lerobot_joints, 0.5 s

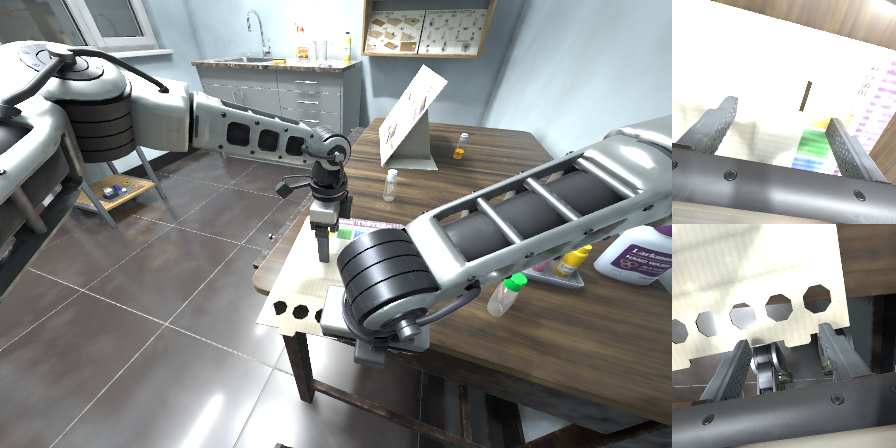R joints 105 11 -105 127 -98 78 -62, 298 -1 26, 25 0 -97, -2 -100 0, 68. L joints 107 19 -121 81 -69 69 -38, 505 98 14, 0 0 -100, 100 -2 0, 90. Torso joints 240. Base. Camera 124 15 374, 77 14 -63, 18 -98 0
{"right_j1.pos": 105.2, "right_j2.pos": 10.9, "right_j3.pos": -104.8, "right_j4.pos": 127.2, "right_j5.pos": -98.3, "right_j6.pos": 78.1, "right_j7.pos": -61.6, "right_grip.pos": 62, "left_j1.pos": 107.0, "left_j2.pos": 19.2, "left_j3.pos": -120.6, "left_j4.pos": 80.8, "left_j5.pos": -69.1, "left_j6.pos": 69.4, "left_j7.pos": -37.8, "left_grip.pos": 82, "t1.pos": 239.9, "forward.pos": 0.0, "left.pos": 0.0, "turn_left.pos": 0.0}

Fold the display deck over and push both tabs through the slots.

{"right_j1.pos": 105.7, "right_j2.pos": -2.2, "right_j3.pos": -112.0, "right_j4.pos": 135.3, "right_j5.pos": -115.1, "right_j6.pos": 86.0, "right_j7.pos": -37.6, "right_grip.pos": 62, "left_j1.pos": 105.6, "left_j2.pos": 18.9, "left_j3.pos": -121.0, "left_j4.pos": 80.3, "left_j5.pos": -69.9, "left_j6.pos": 68.2, "left_j7.pos": -37.8, "left_grip.pos": 82, "t1.pos": 239.3, "forward.pos": -0.2, "left.pos": 0.0, "turn_left.pos": 0.0}
